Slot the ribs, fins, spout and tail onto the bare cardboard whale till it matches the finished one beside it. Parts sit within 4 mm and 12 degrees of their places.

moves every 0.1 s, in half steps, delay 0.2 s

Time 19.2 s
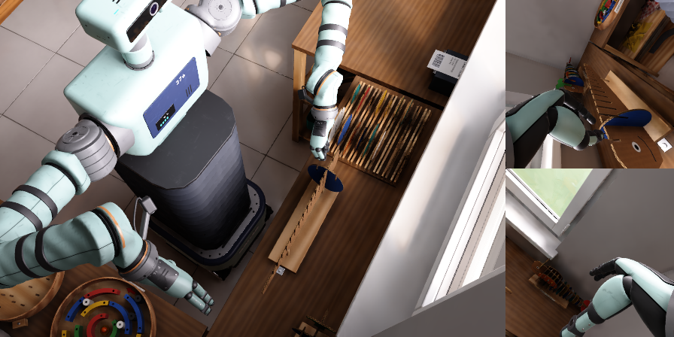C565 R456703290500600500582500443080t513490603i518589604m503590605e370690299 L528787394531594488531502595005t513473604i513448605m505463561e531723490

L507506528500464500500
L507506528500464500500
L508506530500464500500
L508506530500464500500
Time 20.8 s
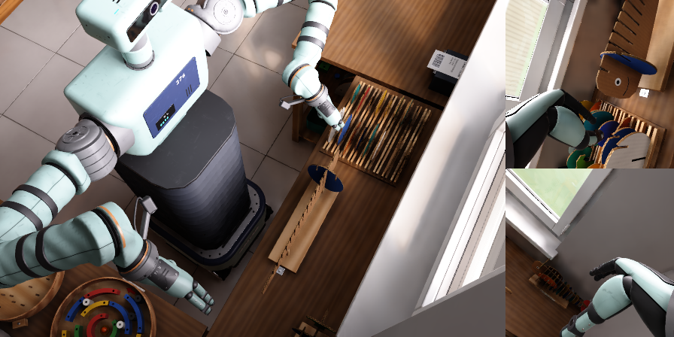C565 R457703290500600500582500443080t513490603i518589604m503590605e370690299 L536795420523595522429501571005t513473604i513448605m505463562e527732497

L507510528500470500500
L510514529501480502500
L509516527501488502500
L503510517
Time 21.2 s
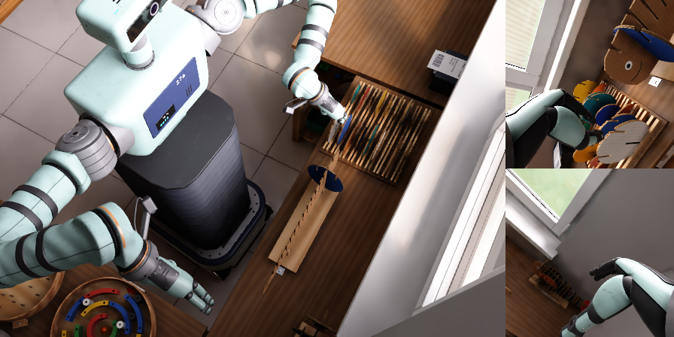C565 R457703290500600500582500443080t513490603i518589604m503590605e370690299 L538798426516595526414500552005t513473604i513448605m505463562e527734498

hold
L498496501
hold
L498498501t500499500i500502500
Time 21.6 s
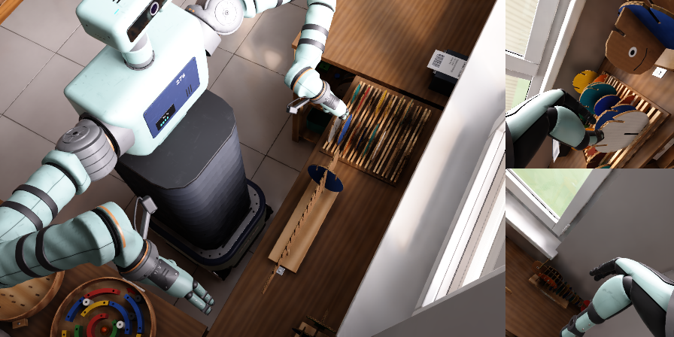C565 R457703290500600500582500443080t513490603i518589604m503590605e370690299 L539800429515595527413500549005t513473604i513448605m505463562e526734499

L498508501t500496500i500504500
L499516498i500504500
L498516501499500498500t500496500i500504500
L500512504t500497500i501505500
L500506504t500497500
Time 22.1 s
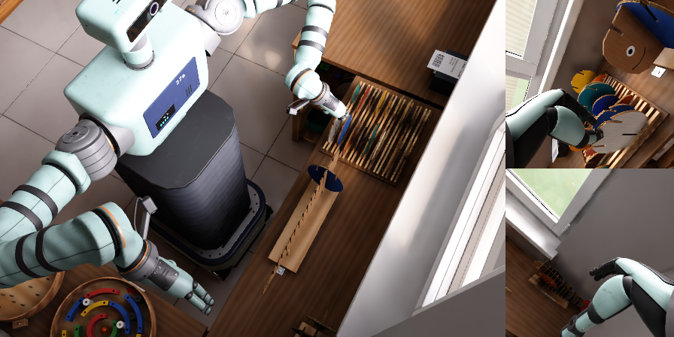C565 R457703290500600500582500443080t513490603i518589604m503590605e370690299 L539802429515595527413500549000t513470604i513451605m505463562e526736498

L499498503t500497501i501505500
L498484501t500499499i500502499
L498466501t500498499i500503499m500500499
L498442497t500494498i500506498m500500498
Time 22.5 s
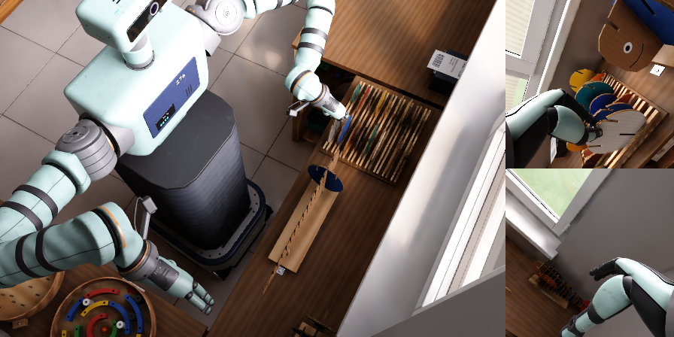C565 R457703290500600500582500443080t513490603i518589604m503590605e370690299 L539803429516595527413501549000t513468605i514454606m505463562e526736499

L495424491500502500500i501504499m500500497
L491414480500508500500e509450495
L486416471500516500500
L487432470500524500500e501488497
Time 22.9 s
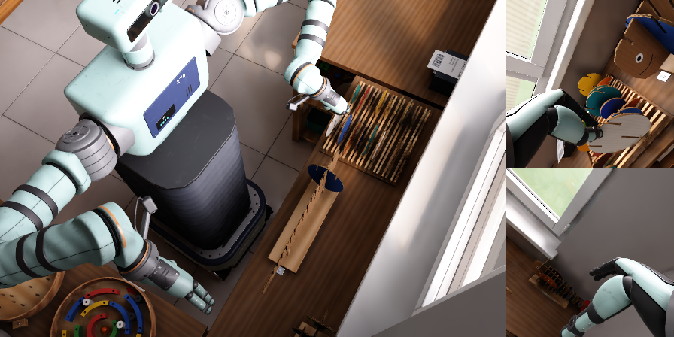C565 R457703290500600500582500443080t513490603i518589604m503590605e370690299 L538790428516595526414501550000t512469605i514457606m505463560e527727499

L488450472500526500500e492558507
L489460476499526498500e485608506
L490464478499530498500e484606500
L488468475499534498500e491566492
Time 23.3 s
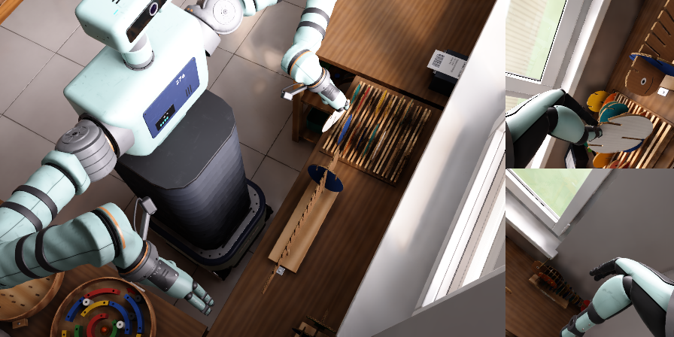C565 R456704290500600500582500443080t513490603i518589604m503590605e370690299 L536776420521595523424501565000t512468605i514456606m505463559e525736499

L486472469496536498500e497528490
L484474465496538498500t502494499m500500499e501512490
L485476467499538498500e504510491
L486476469499538498500
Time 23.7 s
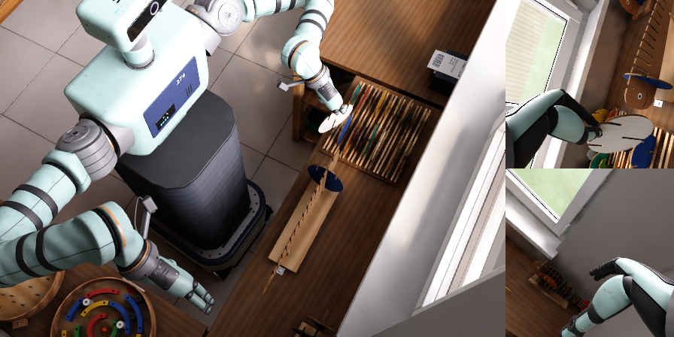C565 R457703290500600500582500443080t513490603i518589604m503590605e370690299 L534770414527595515443503582000t512468605i514456606m505463559e524745497

L486476469497538499500
L486478469497536499500
L486480469497536499500
L486480469497538499500
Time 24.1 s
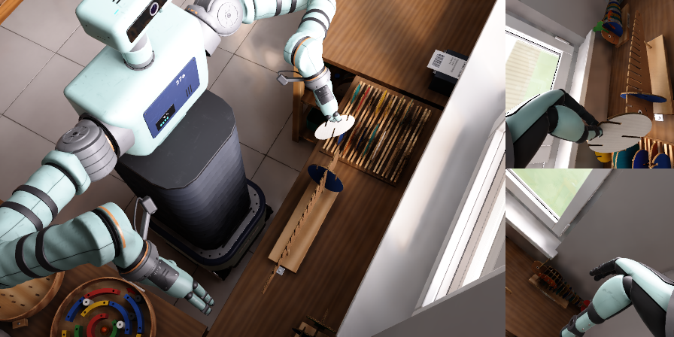C565 R457703290500600500582500443080t513490603i518589604m503590605e370690299 L531765406531595506469504595000t513468605i514456606m505463558e526746494

L485484467499538498500e507516475
L486488469499538498500e505522472
L486492469497538499500
L486494469497538499500
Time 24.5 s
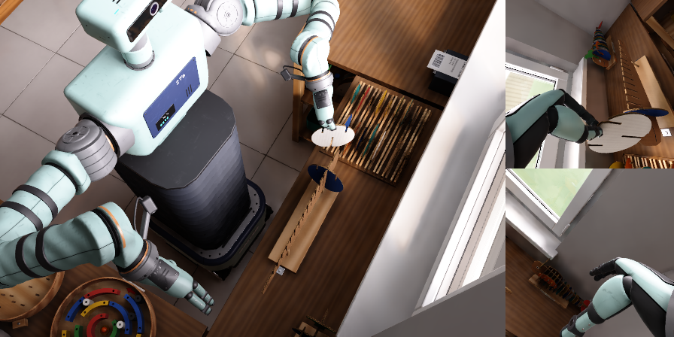C565 R457703290500600500582500443080t513490603i518589604m503590605e370690299 L528762398532595496497505600000t513468605i514456606m505463558e527749489

L486496469497536499500
L486498469499536498500
L489500469499536498500
L490502471497532499500
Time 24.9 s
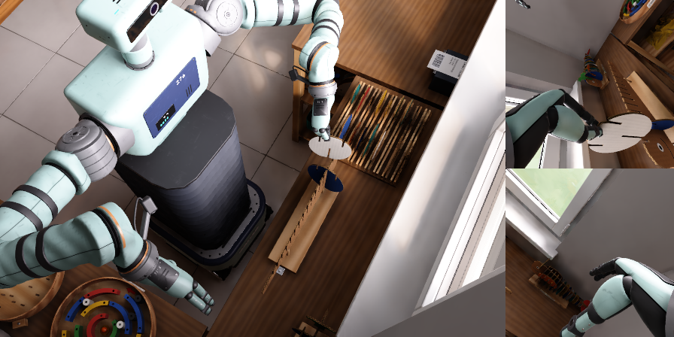C565 R457703290500600500582500443080t513490603i518589604m503590605e370690299 L526761390530594486525506597000t513468605i514456606m505463558e528752483

L487504470497522499500
L488506472499512498500e501518465
L491504484
hold
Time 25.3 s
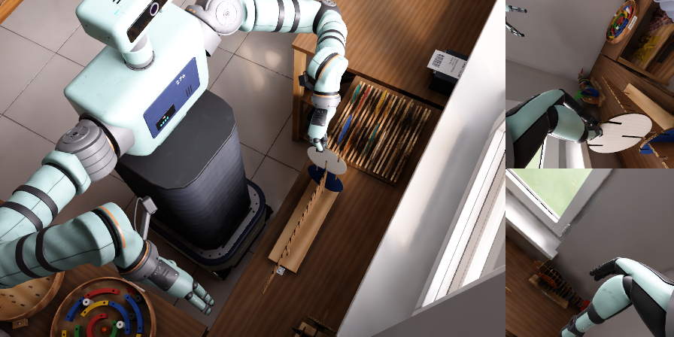C565 R457703290500600500582500443080t513490603i518589604m503590605e370690299 L524763383527594479545507589000t513468605i514456606m505463558e529755476

hold
hold
hold
hold
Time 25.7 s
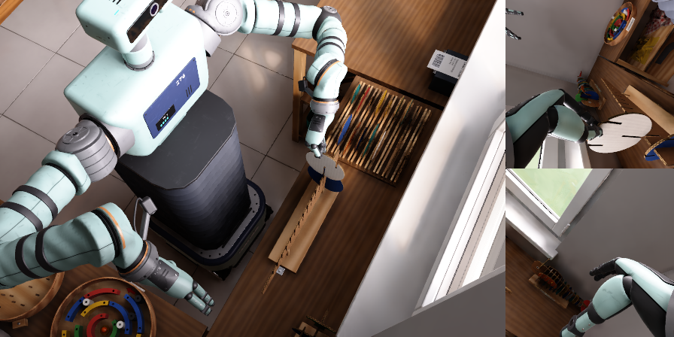C565 R456703290500600500582500443080t513490603i518589604m503590605e370690299 L523763382528594479546506589000t513468605i514456606m505463558e529756475

L501498502
hold
hold
L498498504
L499500505497496502500
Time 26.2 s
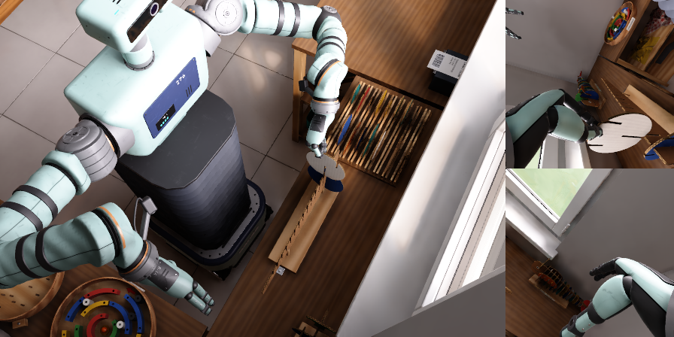C565 R457704290500600500582500443080t513490603i518589604m503590605e370690299 L523763382527594479546506589000t513468605i514456606m505463558e529756475

L500504504496492505500
L498520504498494504500
L497534502
L498544501
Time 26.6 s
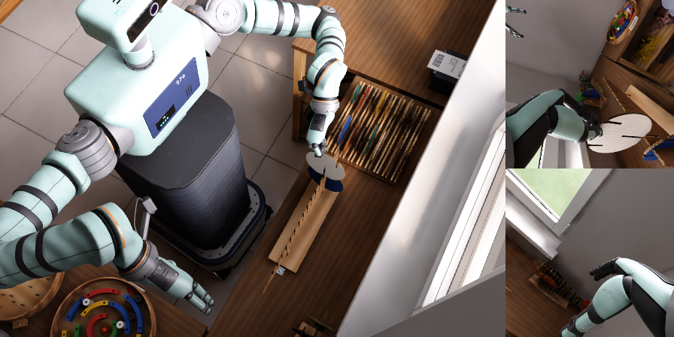C565 R456703290500600500582500443080t513490603i518589604m503590605e370690299 L523765382526594478542509590000t513468605i514456606m505463558e527758477

L499548503
L499540503
L498530501e482528501
L498516501
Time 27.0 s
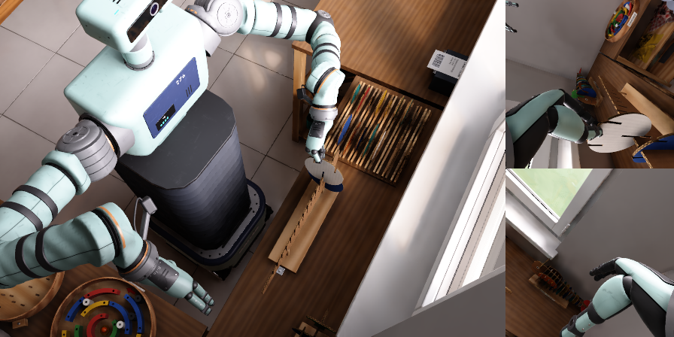C565 R457704290500600500582500443080t513490603i518589604m503590605e370690299 L523775382526594478542509590000t513468605i514456606m505463558e523765478

hold
L499498503
hold
hold
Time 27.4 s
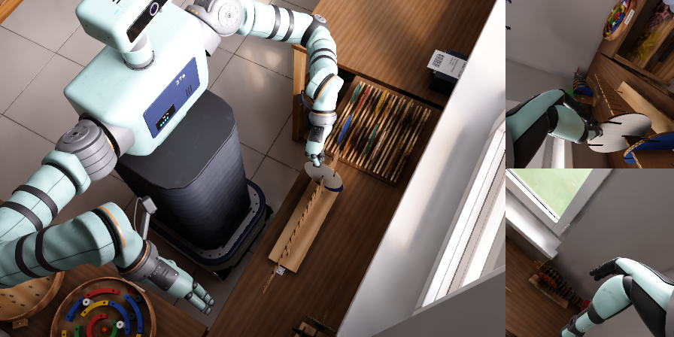C565 R457703290500600500582500443080t513490603i518589604m503590605e370690299 L523778382526594478542509590000t513468605i514456606m505463558e522767478

L500502500500498500500
L500506500499496498500
L498516501
L498524501
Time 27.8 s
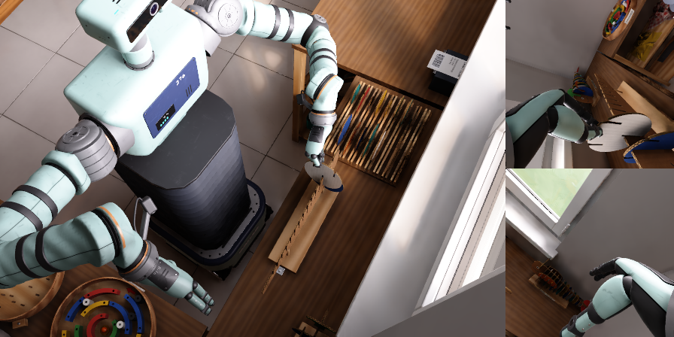C565 R457703290500600500582500443080t513490603i518589604m503590605e370690299 L523779382527594479541509591000t513468605i514456606m505463558e521768478

L498532501502500499500
L499540503503500498500
L499542503503500498500
L498542501503500498500
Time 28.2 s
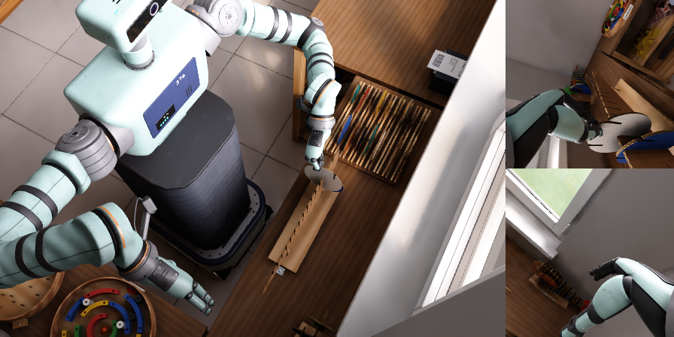C565 R457703290500600500582500443080t513490603i518589604m503590605e370690299 L523785382528594479541508591000t513468605i514456606m505463558e518771479

L498540501505500497500e481524495
L498534501e484520496
L498518501e492510498
hold
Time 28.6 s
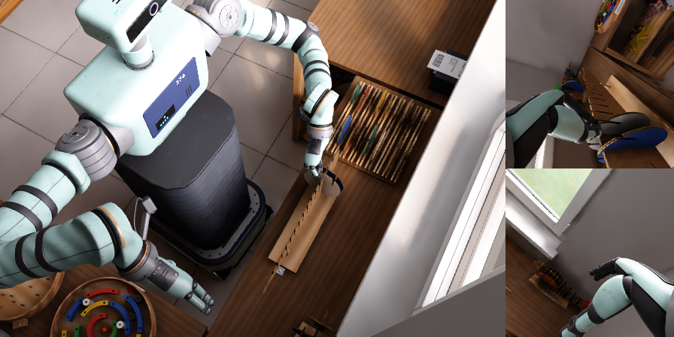C565 R456703290500600500582500443080t513490603i518589604m503590605e370690299 L523795382529594482541505591000t513468605i514455606m505463558e514776479

hold
Lt501496499i500504499
L498500501t500499500i500501500
L498498501t500501500i500499500
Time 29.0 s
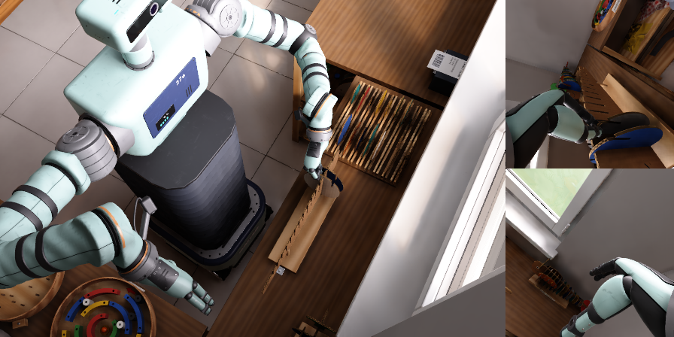C565 R456703290500600500582500443080t513490603i518589604m503590605e370690299 L523797382529594482541504591000t513468605i514455606m505463558e514776479

L498494501t500501500
L501482502t500502499i500498500
L502466503t501502499i500496500
L508446509t501505500i499489501m500500501
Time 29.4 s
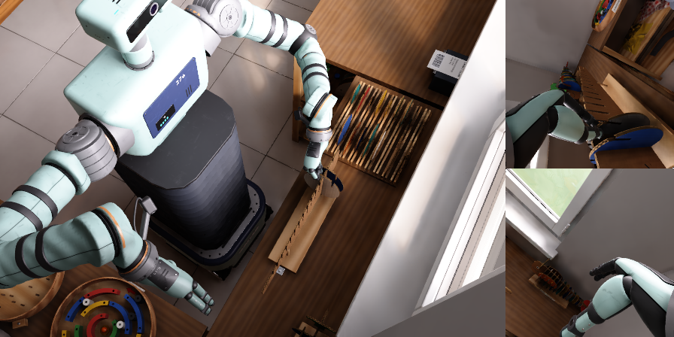C565 R457704290500600500582500443080t513490603i518589604m503590605e370690299 L523796382529594483541504591000t512470606i514456606m505463558e515776479

L514438517500496500500t500504500i498489500m500500502
L525462523500484500500t500502500i499492499m500500503
L528490525500470500500i499498498m500500503e496500516
L531504526501462502500e487510517
